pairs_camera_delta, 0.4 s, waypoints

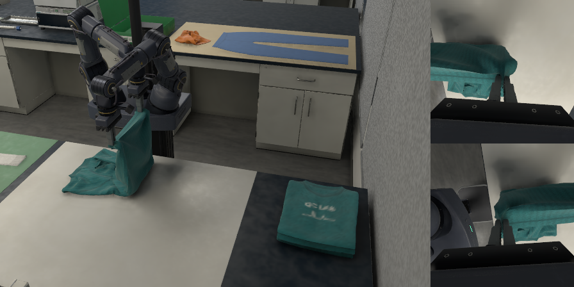R -318 -148 1838, 0 85 53, -26 51 -82, 4. L -387 -9 1618, 0 85 53, -26 51 -82, 5. Base. Camera 1128, 0 -85 -53

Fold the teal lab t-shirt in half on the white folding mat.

R: position x=-3 y=-1 z=+0 rotation rx=+0.0 ry=+0.1 rz=-0.1 grip=-4 | L: position x=-3 y=-1 z=+1 grip=-5 | base forward=+0 left=+0 turn_left=+0.0
